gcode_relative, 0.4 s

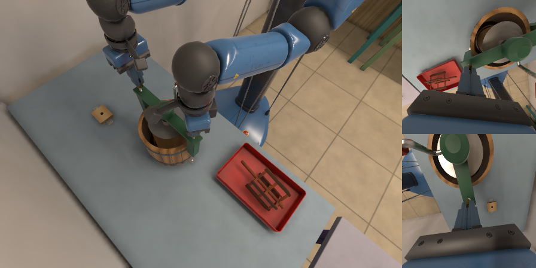R 583 -116 284, 1 1 -100, 100 -3 1, 4. L 585 115 283, 0 0 -100, -57 -82 0, 4. Base. Camera 749 263 739, -33 -25 -91, -68 73 5

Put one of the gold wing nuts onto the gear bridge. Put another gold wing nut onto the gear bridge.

T1 G91 G1 X1.6 Y0.1 Z-4.5 A0.0 B0.5 C0.0 S0.0
T2 G91 G1 X-1.5 Y-1.1 Z-3.5 A0.0 B0.0 C0.0 S0.5
